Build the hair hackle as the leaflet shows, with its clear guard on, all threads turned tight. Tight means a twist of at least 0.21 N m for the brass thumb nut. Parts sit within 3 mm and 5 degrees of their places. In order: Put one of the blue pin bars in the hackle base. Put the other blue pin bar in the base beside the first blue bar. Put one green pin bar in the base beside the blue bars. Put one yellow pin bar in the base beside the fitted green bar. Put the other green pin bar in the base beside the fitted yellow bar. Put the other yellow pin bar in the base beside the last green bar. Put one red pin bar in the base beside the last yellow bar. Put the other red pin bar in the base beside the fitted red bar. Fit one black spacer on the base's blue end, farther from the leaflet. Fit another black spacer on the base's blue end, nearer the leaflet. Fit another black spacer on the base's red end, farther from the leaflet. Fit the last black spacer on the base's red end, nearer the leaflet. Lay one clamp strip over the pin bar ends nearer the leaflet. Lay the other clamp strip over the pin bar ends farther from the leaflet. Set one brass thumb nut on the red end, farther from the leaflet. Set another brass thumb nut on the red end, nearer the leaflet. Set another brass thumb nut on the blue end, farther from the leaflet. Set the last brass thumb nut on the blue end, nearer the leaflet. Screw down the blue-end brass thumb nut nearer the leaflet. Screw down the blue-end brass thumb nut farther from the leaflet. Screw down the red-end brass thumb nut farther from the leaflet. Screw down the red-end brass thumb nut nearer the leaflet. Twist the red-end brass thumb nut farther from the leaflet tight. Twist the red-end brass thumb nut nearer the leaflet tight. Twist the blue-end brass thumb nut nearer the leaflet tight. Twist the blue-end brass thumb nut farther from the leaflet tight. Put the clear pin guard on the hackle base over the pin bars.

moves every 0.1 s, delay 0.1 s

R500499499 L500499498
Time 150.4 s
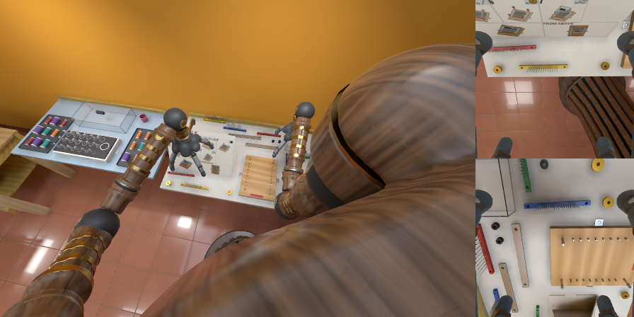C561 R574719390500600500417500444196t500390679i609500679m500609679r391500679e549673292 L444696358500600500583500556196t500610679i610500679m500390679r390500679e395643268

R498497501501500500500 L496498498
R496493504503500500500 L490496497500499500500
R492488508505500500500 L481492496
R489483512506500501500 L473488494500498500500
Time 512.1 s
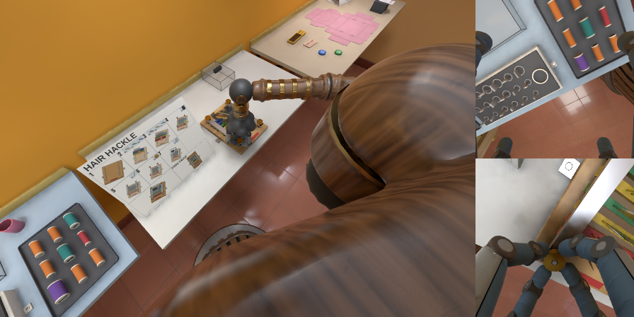C561 R503675371500600500581500558028t500476679i524498679m503523679r477503679e607596363 L318607224500600500544500590196t500610679i610500679m500390679r390500679e362559132

Rt500497500i503501500m499503500r497499500
Rr497499500
hold
Ri501501500m499501500r499499500
Rr499499500
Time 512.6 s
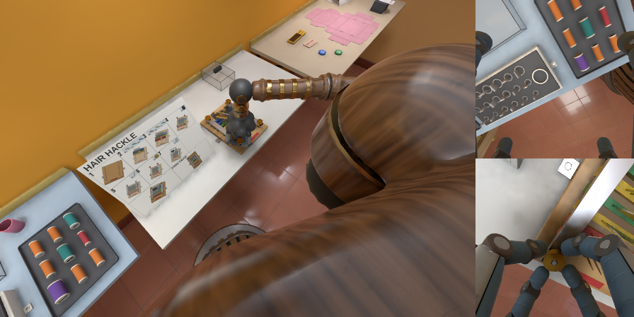C561 R503675371500600500582500558034t500473679i527499679m501526679r474501678e607596363 L318607224500600500544500590196t500610679i610500679m500390679r390500679e362559132

Rm499501500
R501500499500496500500m499501500r499499500
R501500499500490500500
R501499500500485500500
R501499500500483500500e499487506
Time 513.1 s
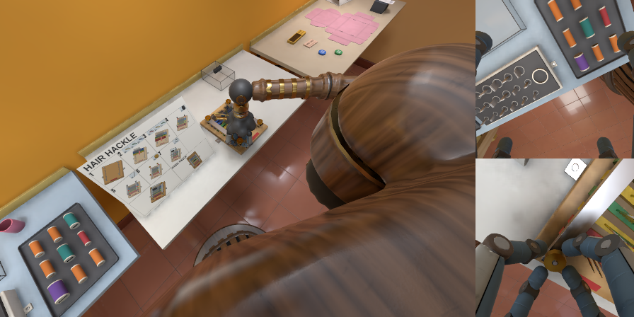C561 R503675370500600500575500566034t500473679i527499679m500527678r473500678e606595363 L318607224500600500544500590196t500610679i610500679m500390679r390500679e362559132

R501499500500483500500
R501500500500483500500
R501500500500483501500
R501499499500484501500
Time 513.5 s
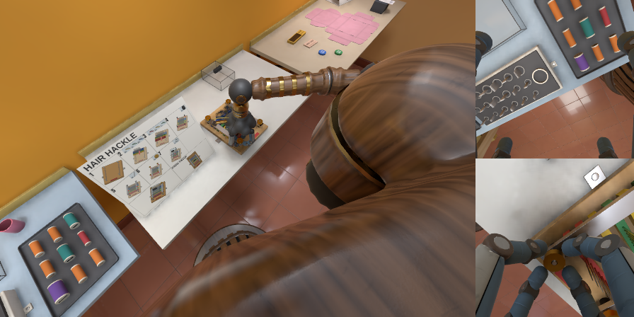C561 R503675371500600500555500584035t500473679i527499679m500527679r473500678e606590365 L318607224500600500544500590196t500610679i610500679m500390679r390500679e362559132

R502499499500488500500
R501500500500494500500
hold
hold
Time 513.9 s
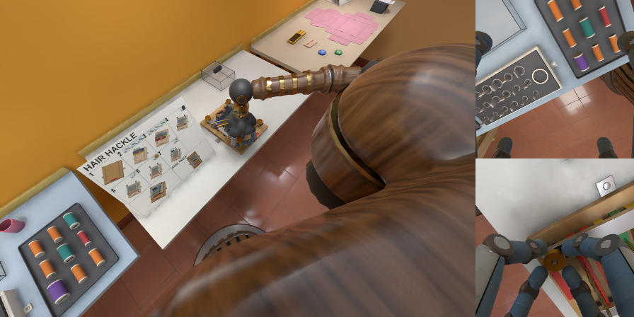C561 R503675371500600500542500591035t500473679i527499679m500527679r473500678e606588366 L318607224500600500544500590196t500610679i610500679m500390679r390500679e362559132

hold
Rt500505500i496501500m500496500r504500500
hold
Rt500505500i496500500m500496500r504500500
Rt500500499i495500500m500495500r505500500
Rt500500499i495500500
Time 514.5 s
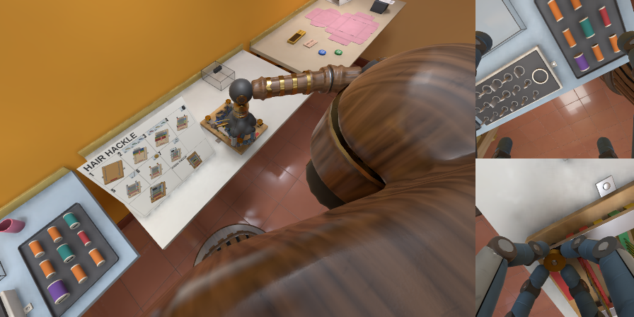C561 R503675371500600500542500591028t500477680i524500679m500524679r476500679e606588366 L318607224500600500544500590196t500610679i610500679m500390679r390500679e362559132

Rt500505498i495500498m500495498r504500498
Rt500514494i485500491m500486491r515500491
Rt500520490i475500484m500476485r525500485
Rt500521488i472500482m499473483r527500483
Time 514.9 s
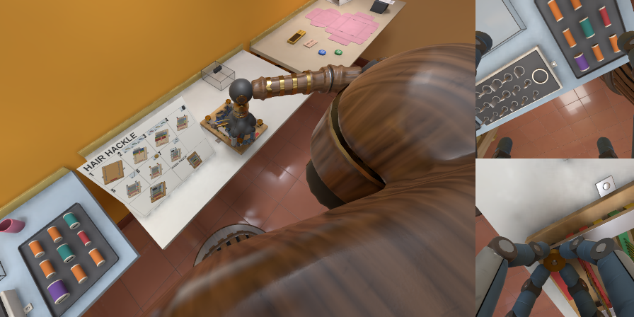C561 R503675371500600500542500591024t500478679i522500679m501522678r478500678e606588366 L318607224500600500544500590196t500610679i610500679m500390679r390500679e362559132

Ri473500483
Rr526499484
Rr526498484
R501499500500503500500
R501499500500507500500
R501499500501510500500e500502500
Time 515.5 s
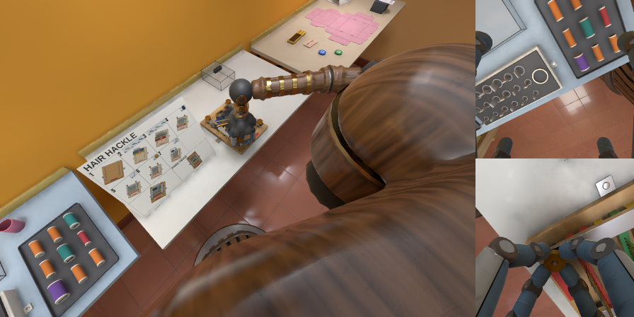C561 R503675371500600500545500589023t500479679i521499678m501522678r479501678e606588366 L318607224500600500544500590196t500610679i610500679m500390679r390500679e362559132

R501499500501511500500
R501499500500511500500
R501499500500511500500i473504483m496474484r526495484
R502499500500509500500
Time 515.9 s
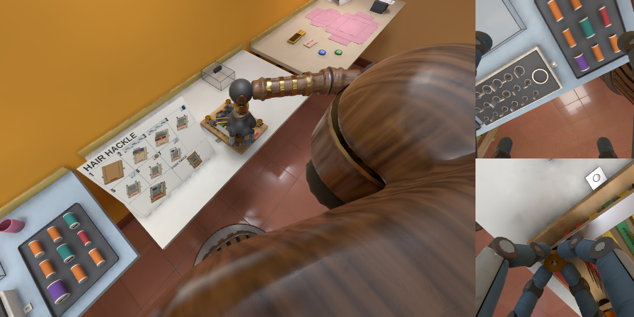C561 R503675371500600500558500581023t500479679i521497678m504521678r479503678e606590365 L318607224500600500544500590196t500610679i610500679m500390679r390500679e362559132

Ri474506483m493474484r526492484
hold
hold
R501499500500504500500i474507484m492474484r526491484
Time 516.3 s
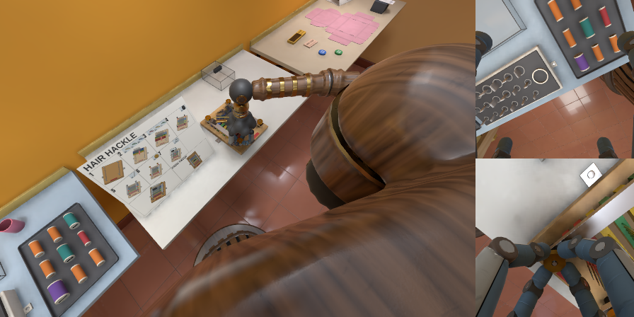C561 R503675371500600500563500578023t500479679i521497678m504521678r478503678e606592364 L318607224500600500544500590196t500610679i610500679m500390679r390500679e362558132

R501499500500508500500
R502499499501510500500i474508483m491474484r526490483
R502499499501509500500
R501499500500505500500
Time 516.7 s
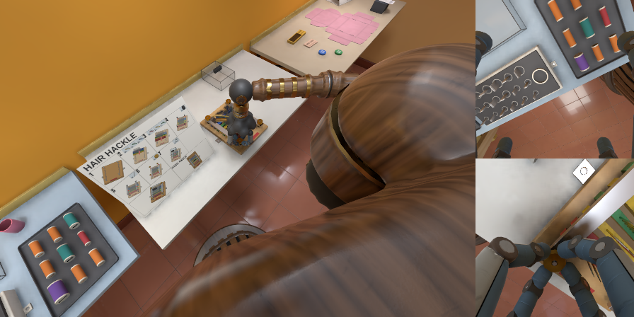C561 R503675370500600500571500571023t500479678i521498678m504521678r479501678e606593364 L318607224500600500544500590196t500610679i610500679m500390679r390500679e362558132

Ri474509483m490474484r525493484
hold
hold
Rm489474484r526493484
R502499499500502500500
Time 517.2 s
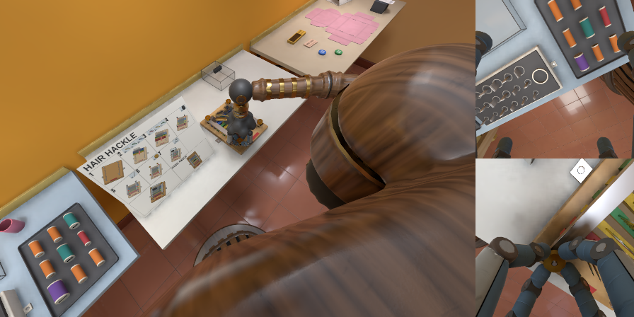C561 R503675371500600500572500569023t500479678i521500678m503521678r478500678e606594364 L318607224500600500544500590196t500610679i610500679m500390679r390500679e362559132

R502499499500506500500e500500500
R502499500500509500500
R502499500500510500500
R501499500500510500500
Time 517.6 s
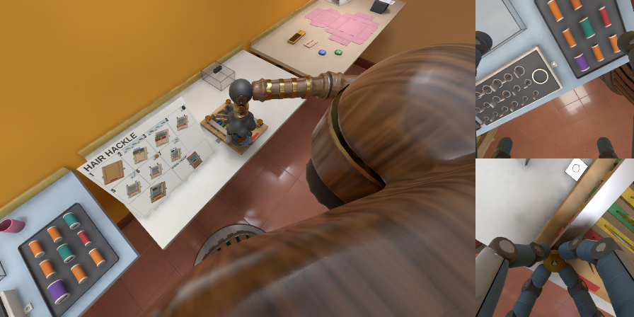C561 R503675371500600500577500564023t500479678i521499678m500521678r479501678e606594363 L318608224500600500544500590196t500610679i610500679m500390679r390500679e362559132

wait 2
Rt500515492i480504488m496480488r520493488
Rt500505498i493502497m498493497r507498497
Rt500499500i501500500m500501500r499500500
Rt500499500i501501500
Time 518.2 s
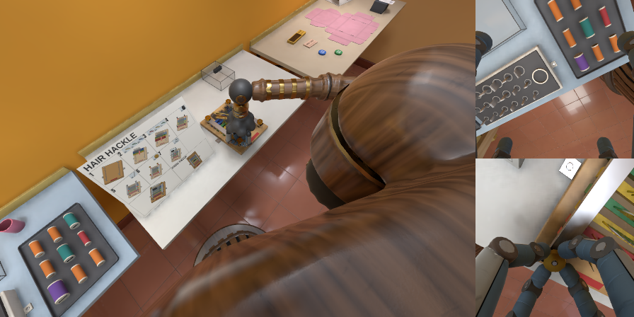C561 R503675371500600500581500559024t500478679i522498678m501522678r478501678e606596363 L318607224500600500544500590196t500610679i610500679m500390679r390500679e362559132

Rt500499500i501501500m499502500r498499500
Rt500498499i502501499m499502499r498499499
Rt500495499i504501500m499505500r496499500
Rt500494499i505501500r495499500
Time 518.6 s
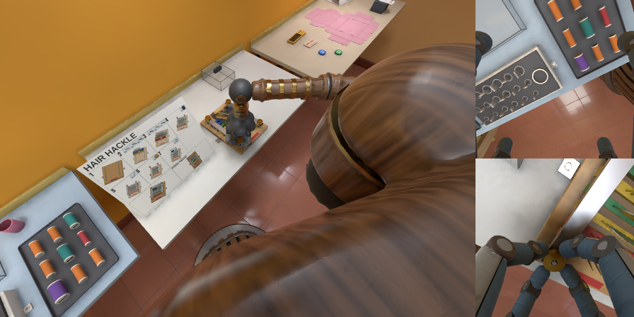C561 R503675371500600500582500558029t500475679i524498678m501524678r475501678e606596363 L318607224500600500544500590196t500610679i610500679m500390679r390500679e362559132

Rt500496500i504501501r496499501
R501499499r498499501
hold
Rt500501500
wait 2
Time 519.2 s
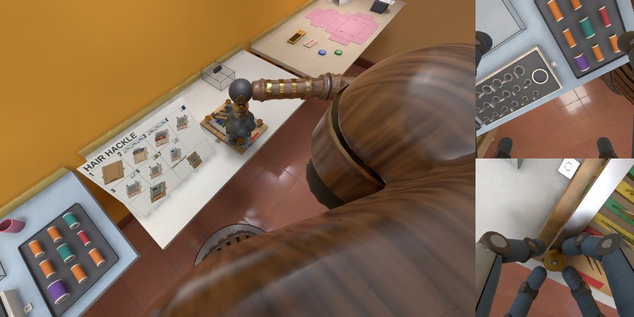C561 R503675371500600500582500558037t500471678i528499678m500528678r471500679e606596363 L318607224500600500544500590196t500610679i610500679m500390679r390500679e362559132

Ri501501500
R502497500
R502494500
R501496499
hold
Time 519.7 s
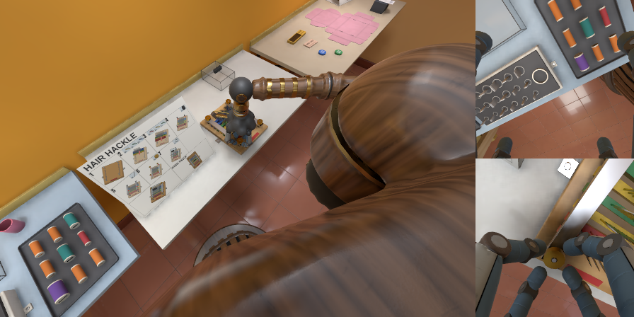C561 R503674371500600500582500558037t500472678i529500679m500528678r471500679e607595363 L318607224500600500544500590196t500610679i610500679m500390679r390500679e362559132

hold
hold
R501493500
R501486500
R499478502e499487506
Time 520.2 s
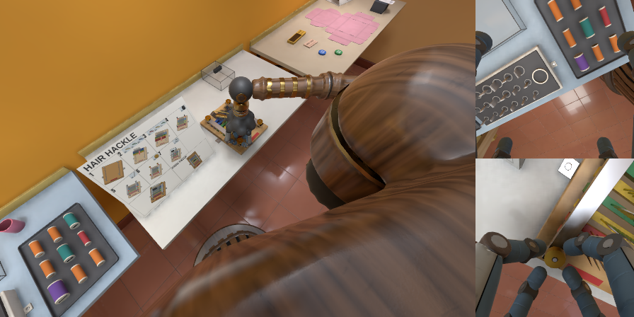C561 R503673371500600500582500558037t500472678i529500679m500528678r471500679e607595363 L318607224500600500544500590196t500610679i610500679m500390679r390500679e362559132

R496473506500499500500e496484509
R488478519500495500500e486486514
R479487531500491500500e477488519
R474494537500489500500e471489521
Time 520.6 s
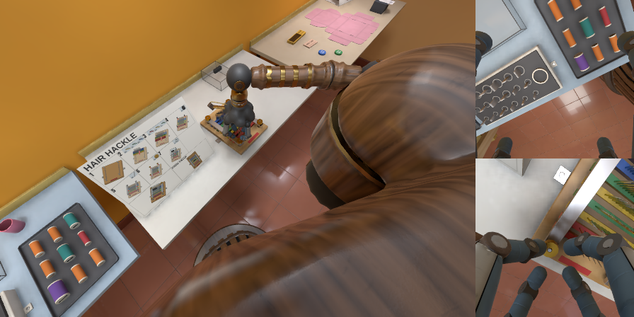C561 R500663375500600500580500561037t500472678i529500679m500528678r471500679e604589367 L318607224500600500544500590196t500610679i610500679m500390679r390500679e362559132

R473498539500488500500e470493519
R473499538500488500500e470495517
R473499537501489501500e468494516
R470499535501489501500e465494516
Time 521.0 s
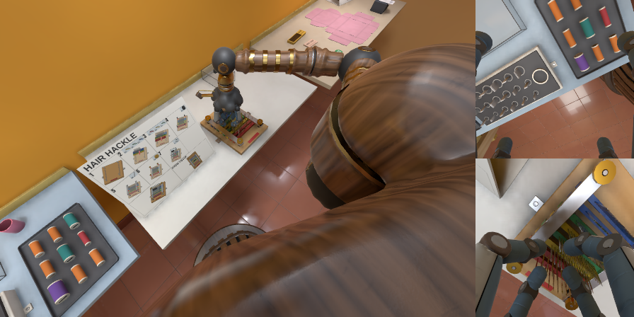C561 R488661392501600499567500574037t500472678i529500679m500528678r471500679e590585375 L319608224500600500544500590196t500610679i610500679m500390679r390500679e362559131

R466499531501488501500e462497515
R461501521501488501500e458498514
R460504510501489500500
R469513502502492500500
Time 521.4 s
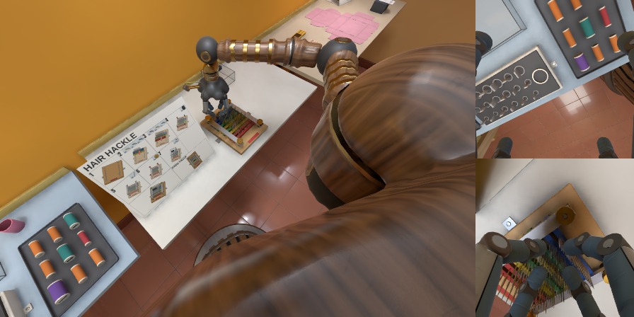C561 R472661405500600499553501585037t500472678i529500679m500528678r471500679e574583382 L319607224500600500544500590196t500610679i610500679m500390679r390500679e362559131

R482520499502495501500
R494519499
R500513499
R502506500500500501500
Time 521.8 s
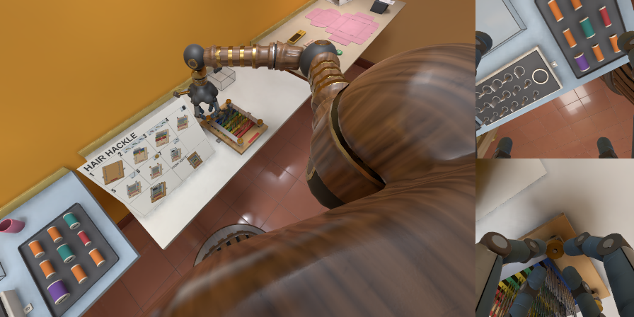C561 R463669406500600500545500589037t500472678i529500679m500528678r471500679e564587384 L319608224500600500544500590196t500610679i610500679m500390679r390500679e363559131

hold
hold
hold
R501505499
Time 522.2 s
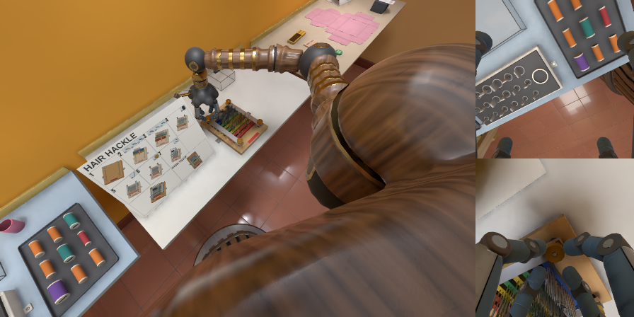C561 R462670406500600500545500589037t500472678i529500679m500528678r471500679e564588383 L319608224500600500544500590196t500610679i610500679m500390679r390500679e362559131

R501510499e496503500
R501511499
R502509500
hold
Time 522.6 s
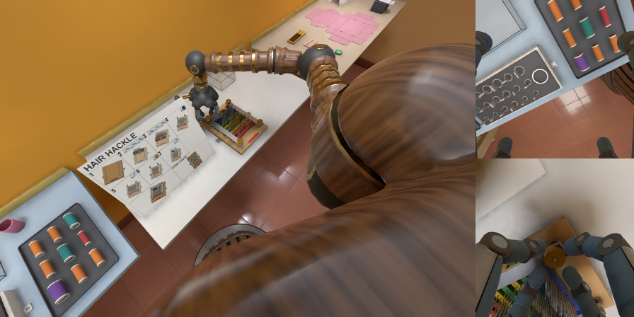C561 R462674406500600500545500589037t500472678i529500679m500528678r471500679e564589383 L319608224500600500544500590196t500610679i610500679m500390679r390500679e362559131

hold
R501499500
hold
Rt500502500i498500500m500498500r503500500
Rt500504500i496500500m500496500r505500500
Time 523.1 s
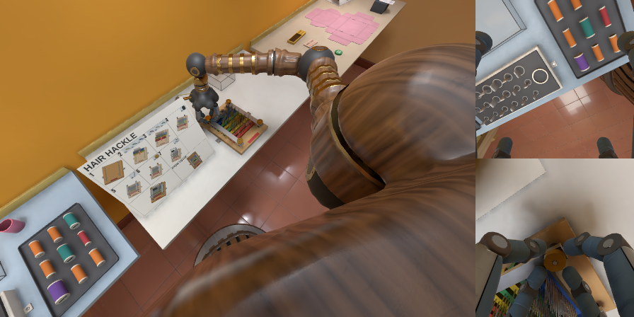C561 R462675406500600500545500589037t500472678i529500679m500528678r471500679e564590383 L319608224500600500544500590196t500610679i610500679m500390679r390500679e362559131

Rr505500500
Rt500504500i496500500m500496500r505500500
Rt500504500i495500500m500496500r505500500
Rt500504500m500496500r506500499
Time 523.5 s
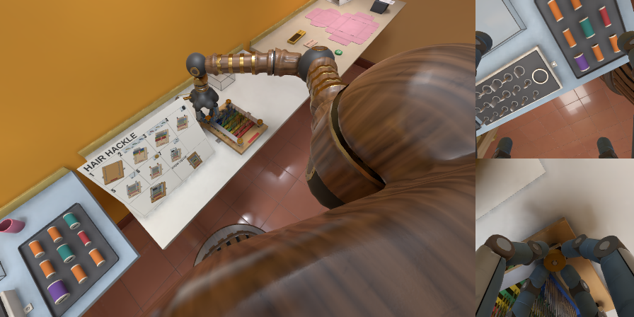C561 R462675406500600500545500589029t500476679i525500679m500524679r476500679e564590383 L319608224500600500544500590196t500610679i610500679m500390679r390500679e362559131

Rt500499500i498500500m500501500r500500499
Rt500507497i490500495m500490495r512500494
Rt500514492i479500488m500479488r522500487
Rt500517491i476500486m500475486r526500485
Rt500513493i481500489m499481489r521500488
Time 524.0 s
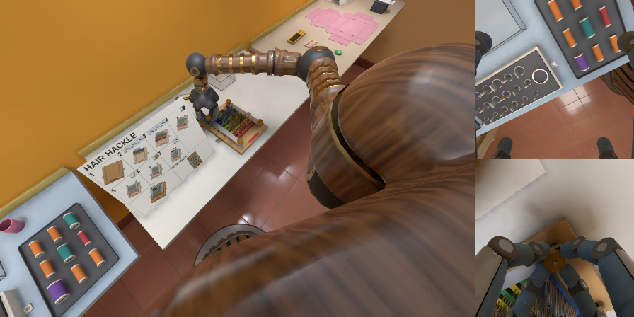C561 R462675406500600500545500589025t500478678i522500678m500522678r478500679e564590383 L319608224500600500544500590196t500610679i610500679m500390679r390500679e362559131

Rt500514492i479500488m499479488r523500487
Rt500516491i476500486m499476486r526500485
Rt500518489i473501483m499474484r528500483
R501499500500501500500m498474484
R501499500500505500500r528499483
R501499500500509500500
R501499500500510500500
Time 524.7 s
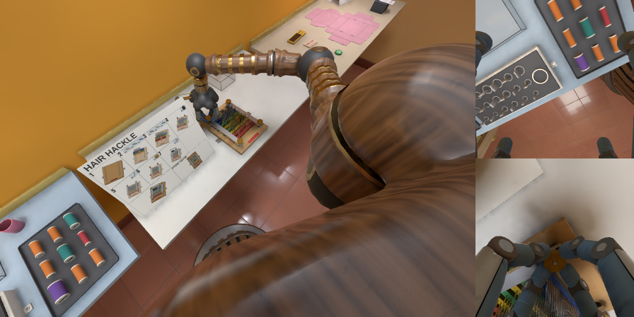C561 R462675406500600500549500587024t500479678i522499678m501522678r479501678e563590383 L319608224500600500544500590196t500610679i610500679m500390679r390500679e362559131

R501499500500511500500
R501499500501511500500
R502499500501510500500e499500500
R502499500500507501500i474504484m495474484r528496483
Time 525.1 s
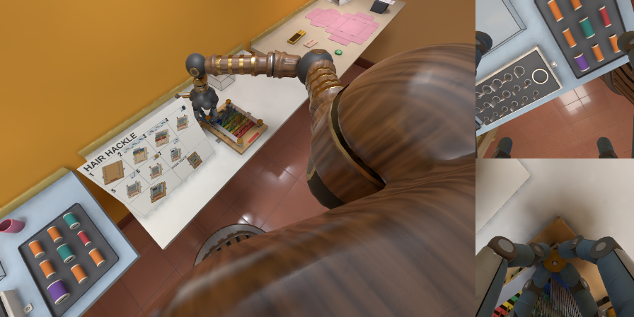C561 R462675406500600500563499578023t500479678i522498678m503522678r479502678e563592382 L319608224500600500544500590196t500610679i610500679m500390679r390500679e362559131

hold
R501499500500500500500i474506484m494474484r528495483
hold
R501499500500501500500m493474484r528494483
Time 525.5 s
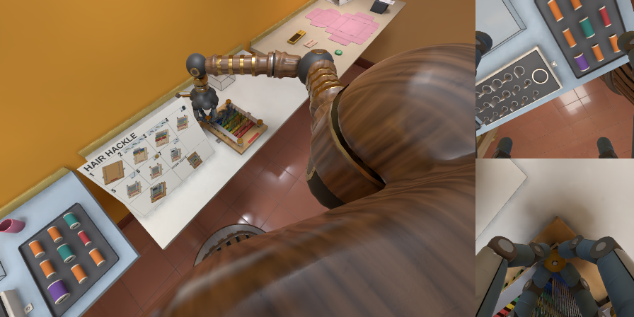C561 R462676406500600500565500576023t500479678i522498678m502522678r479502678e564592382 L319608224500600500544500590196t500610679i610500679m500390679r390500679e362559131

R501499500500504500500
R501499500500507500500
R501499500500509501500i474507483r528493483
R501499500500509501500
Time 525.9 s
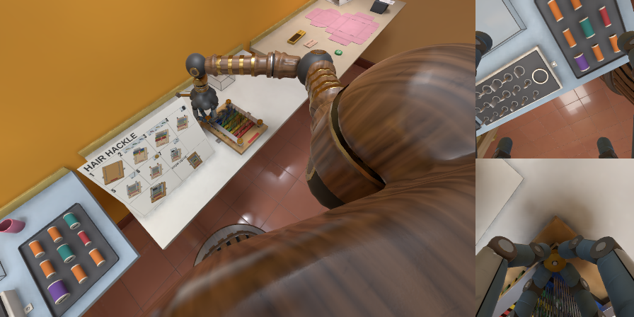C561 R462676406500600500570500571023t500479678i521498678m502521678r479502678e563592382 L319608224500600500544500590196t500610679i610500679m500390679r390500679e362559131

R501498500500506500500i474508484m492474484r527491483
hold
hold
R502499500500505500500i474509484r527490483
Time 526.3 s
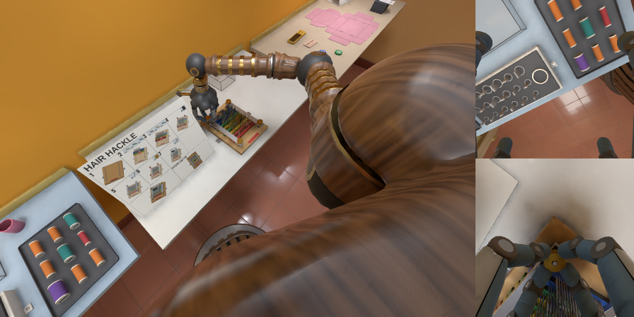C561 R462676406500600500575500566023t500479678i521498678m502521678r479502678e563593382 L319608224500600500544500590196t500610679i610500679m500390679r390500679e362559131

R502499500500509500500e499501500
R501498500500510500500
R501499500501510500500i474511484m490474484r527489483
hold
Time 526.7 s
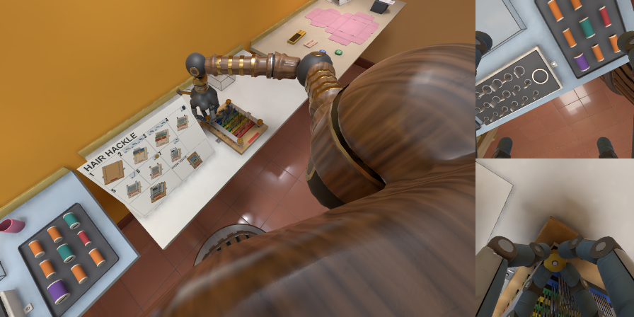C561 R462675406500600500581500558023t500479678i521498678m503521678r479502678e563594382 L319608224500600500544500590196t500610679i610500679m500390679r390500679e363559131

R502499500500503501500
hold
Ri474512484m488474484r527488483
Rt500513493i480504489m496480489r522495488
Rt500505498i493503497m497493497r508496497
Rt500499500i501500500m500501500r499500500
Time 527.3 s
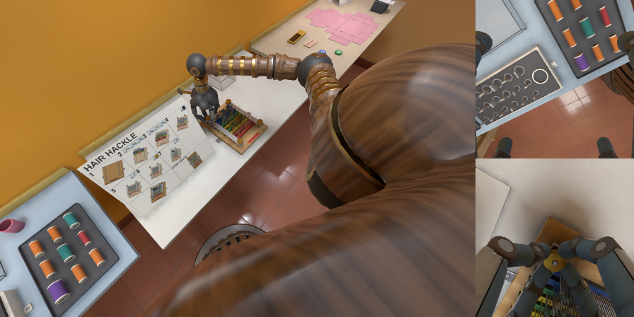C561 R462675406500600500583500556023t500479678i522497678m504521678r479503678e564594382 L319608224500600500544500590196t500610679i610500679m500390679r390500679e362559131

R501499500t500499500
Rt500499499i501501499m499502499r498499499
Rt500498499i502501499m499502499r498499499
Rt500497499i503501500m499504500r497499500
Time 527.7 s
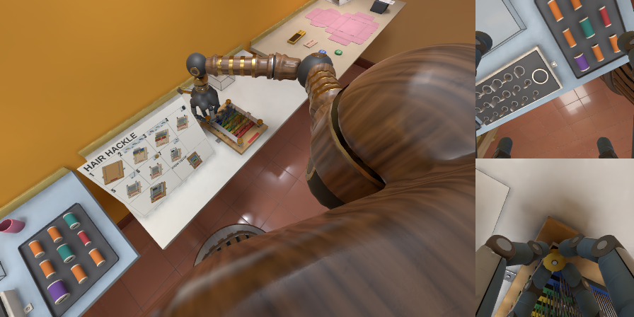C561 R462675406500600500584500555028t500476678i524497678m504523678r477503679e564594382 L319608224500600500544500590196t500610679i610500679m500390679r390500679e362559131

Ri503501500r497499500
Rr497500500
Rt500499501i502501501m498502501r497499500
Rt500499501i502501501
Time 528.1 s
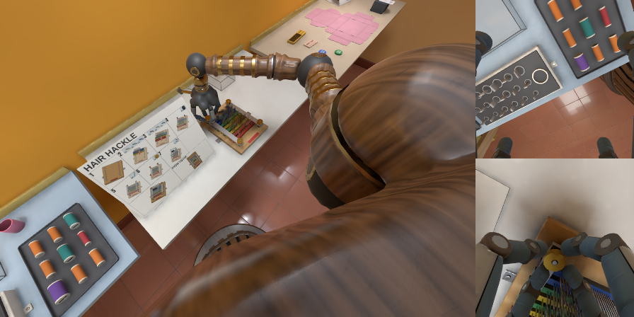C561 R462675406500600500584500555034t500473678i527498678m503527678r473502678e564594382 L319608224500600500544500590196t500610679i610500679m500390679r390500679e362559131

Rt500498501i502502501r498498501
Rm499501500
R501496499
R501494499m499501500
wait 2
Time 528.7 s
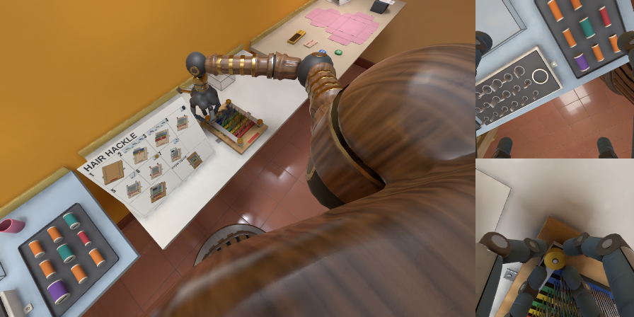C561 R462674406500600500584500555037t500471679i528500679m501528678r471500679e564594382 L319608224500600500544500590196t500610679i610500679m500390679r390500679e362559131

R501499500
hold
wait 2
R502492500
R504484500500499500500e501489503
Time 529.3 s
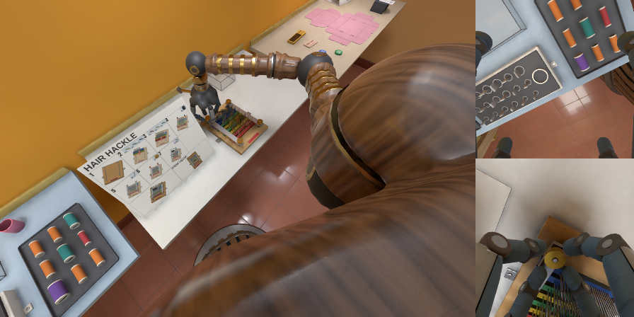C561 R462673406500600500584500555038t500471679i528500679m500529678r471500679e564594382 L319608224500600500544500590196t500610679i610500679m500390679r390500679e362559131

R510475500500497500500e507484503
R517470501500494500500e515484501
R530478505500489500500e523486498
R540490512500484500500e531490494
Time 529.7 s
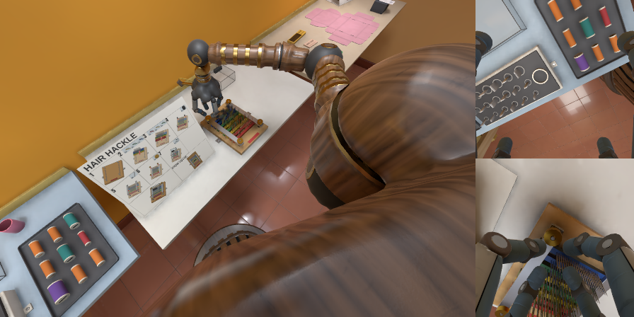C561 R468662406500600501580500561038t500471679i528500679m500529678r471500679e569588382 L319608224500600500544500590196t500610679i610500679m500390679r390500679e363559131

R537497525499482500500e523492495
R529499536499482500500e511492498
R522502544500482499500e501493501
R518505546500483499500e494495503
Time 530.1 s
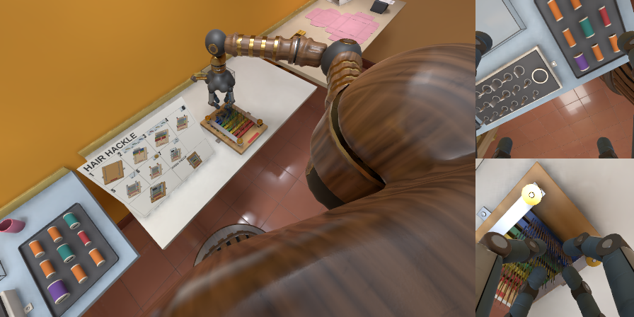C561 R482661419500600500560500580038t500471679i528500679m500529678r471500679e579584380 L318607224500600500544500590196t500610679i610500679m500390679r390500679e362559131

R514511539500486500500e493501502
R511517529501489500500e492507501
R507518515501494500500e494508500
R504514505501498500500
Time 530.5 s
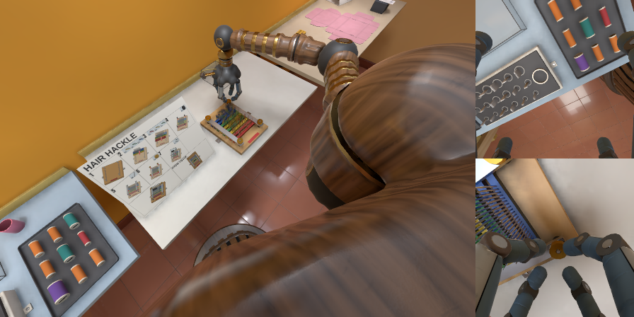C561 R488667434500600499543501590038t500471679i528500679m500529678r471500679e577584381 L319607224500600500544500590196t500610679i610500679m500390679r390500679e362559131

R502507500
hold
hold
hold
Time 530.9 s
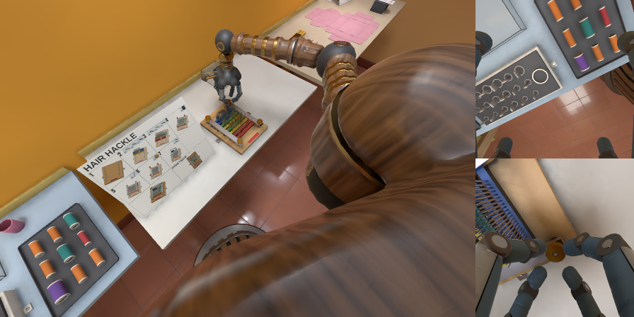C561 R488670435500600500542500591038t500471679i528500679m500529678r471500679e576585381 L319607224500600500544500590196t500610679i610500679m500390679r390500679e362559131

R501505500
R501511501
R500512500
R500509500
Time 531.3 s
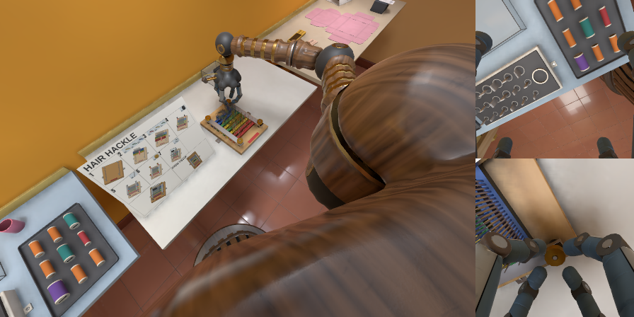C561 R488673435500600500542500591038t500471679i528500679m500529678r471500679e576587381 L319607224500600500544500590196t500610679i610500679m500390679r390500679e362559131

R501505499
R501501499
hold
hold
Rt500502500i498500500m500498500r503500499
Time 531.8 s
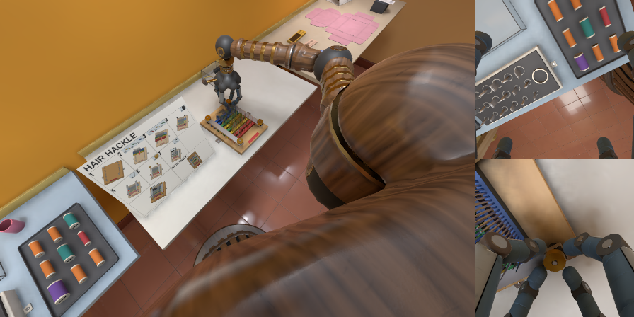C561 R488675435500600500542500591038t500471679i528500679m500529678r471500679e575588380 L319607224500600500544500590196t500610679i610500679m500390679r390500679e362559131

Rt500504500i495500500m500496500r506500499
Rt500504500r505500500
Rt500504500i495500500m500496500r504500500
Rt500504500i495500500m500496500r504500500
Rt500504500i498500500m500496500r505500500
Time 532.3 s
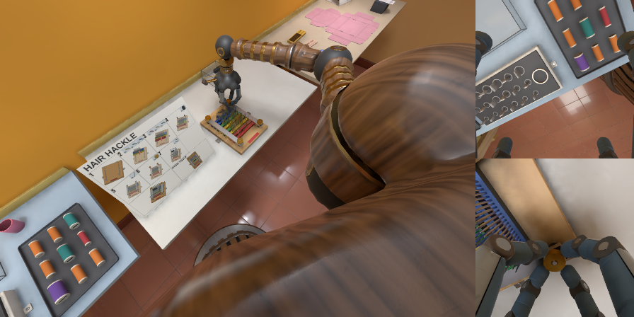C561 R488675435500600500542500591030t500475679i524500679m500525679r476500679e575588380 L319607224500600500544500590196t500610679i610500679m500390679r390500679e362559131

Rt500499500i500500499m500495500r500500499
Rt500507496i488500494m500490495r511500494
Rt500514492i477500488m500480488r521500488
Rt500521488i470500482m500473482r529500482
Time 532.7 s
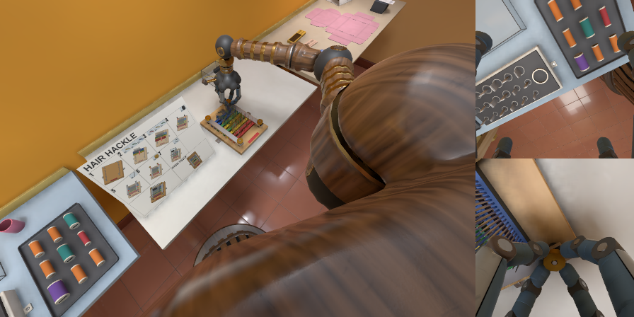C561 R488675435500600500542500591025t500477679i522500679m500522679r478500678e575588380 L319607224500600500544500590196t500610679i610500679m500390679r390500679e362559131

hold
Rt500519489
hold
Rm499474484r527498484
hold
R501499500501505500500
R501499500501509500500
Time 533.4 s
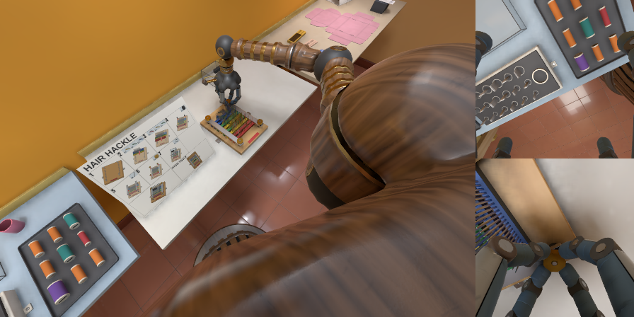C561 R488676435500600500543500590023t500478678i521499678m501521678r479501678e575588380 L319607224500600500544500590196t500610679i610500679m500390679r390500679e362559131

R501499500500510500500e497499501
R501499500500511500500
R501499500500512500500i472503483m496475484r527496484
R501499499500511501500
